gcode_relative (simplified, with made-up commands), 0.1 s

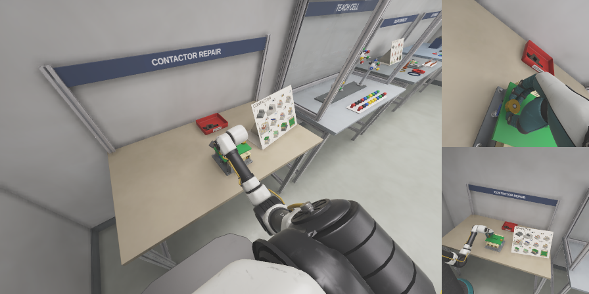R 516 -329 116, 0 1 -100, 100 -9 0, 21, tips 15 30 124, 24 66 126, 6 66 125, -10 40 59, -21 40 54. Base. Head -32 46. Camera 60 -46 709, 59 -36 -72, -52 -85 0

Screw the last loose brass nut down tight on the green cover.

G91 G1 X0.4 Y0.2 Z-0.2 A0.1 B-0.2 C-11.5 S6.0
